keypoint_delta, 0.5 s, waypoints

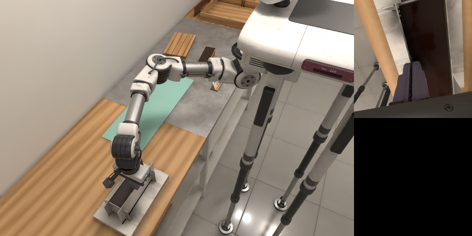R -163 866 468, 2 100 0, -88 1 47, 2. Base. Camera 984, -2 74 67, 100 2 0

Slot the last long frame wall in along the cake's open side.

R502511499492500504500499500
